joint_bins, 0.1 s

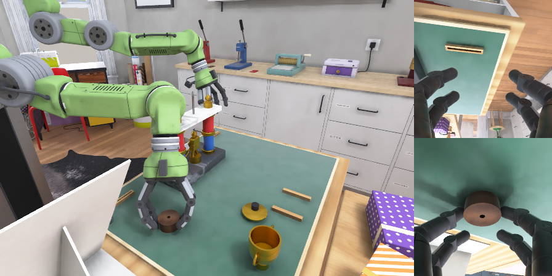R joints 5 1 47 40 6 -103 27, 540 -346 36, 1 -44 -90, 100 3 0, 44, tips 19 -31 146, 18 30 146, -18 27 145, -18 -27 145. L joints 1 5 65 21 36 -81 -98, 669 151 113, 38 -20 -90, 48 88 0, 68, tips 18 42 146, 18 -42 146, -18 -42 147, -18 42 146. Torso joints 814. Base. Camera 621 -734 424, 1 90 -45, 100 -2 -1

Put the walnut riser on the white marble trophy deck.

128 125 132 130 130 125 126 86 128 131 127 128 123 127 128 124 127 128 132 127 128 128 128 128 128 128 128 137 128 128 128 128 128 128 128 128 128 128 128 128 128 128 128 128
